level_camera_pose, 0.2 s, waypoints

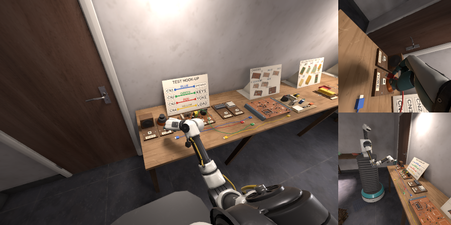R -3 592 476, -20 83 53, -97 -25 3, 4, tips 16 34 124, 16 62 125, 7 45 63, -10 42 56, -22 41 51. Base. Head -20 42. Camera 694, 0 68 73, 100 0 0
R499648369480583553403475503004t500500500i500500500m500500500r500500500l500500500 B500500500 E500500

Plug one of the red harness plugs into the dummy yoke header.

R498648373478572565402485483000t500513496i502488496
